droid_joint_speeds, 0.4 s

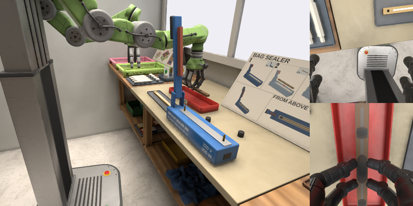R joints -18 34 34 27 140 118 -33, 626 -18 83, 0 0 -100, -98 -21 0, 11, tips 19 -12 146, 18 15 146, -18 14 146, -18 -13 146. L joints -2 -63 96 85 106 163 -161, 341 187 169, 0 0 -100, 0 -100 0, 126, tips 18 74 147, 18 -74 147, -18 -74 147, -18 74 147. Torso joints 720. Base. Camera 212 -887 381, 22 89 -39, 97 -22 3

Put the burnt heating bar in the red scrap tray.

[0.00, -0.01, -0.02, -0.07, 0.08, -0.15, 0.08, 1.00, 0.000, 0.000, 0.000, 0.000, 0.000, 0.000, 0.000, 0.000, 0.000, 0.000, 0.000, 0.000, 0.00, 0.03, -0.05, 0.02, 0.02, -0.02, 0.02, 0.00, 0.000, 0.000, 0.000, 0.000, 0.000, 0.000, 0.000, 0.000, 0.000, 0.000, 0.000, 0.000, 0.008, 0.000, 0.000, 0.000]
